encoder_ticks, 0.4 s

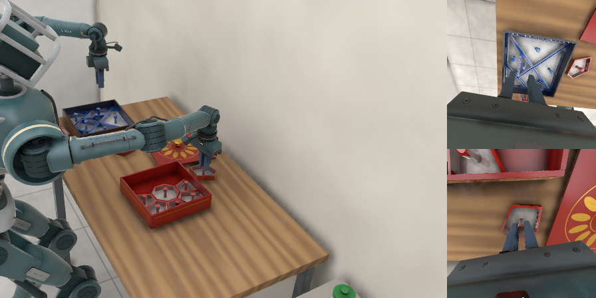R joints 97 15 -116 48 -68 77 14, 620 -168 41, 0 1 -100, -25 97 1, 13. L joints 133 63 -124 107 -71 90 32, 419 330 176, 0 0 -100, -9 -100 0, 26. Torso joints 302. Base. Camera -184 -1435 1103, 48 69 -55, 85 -52 9
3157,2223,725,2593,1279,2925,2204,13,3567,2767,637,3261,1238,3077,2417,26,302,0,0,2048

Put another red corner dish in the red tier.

3172,2228,729,2604,1281,2937,2209,0,3567,2768,637,3262,1238,3077,2418,26,302,0,0,2048
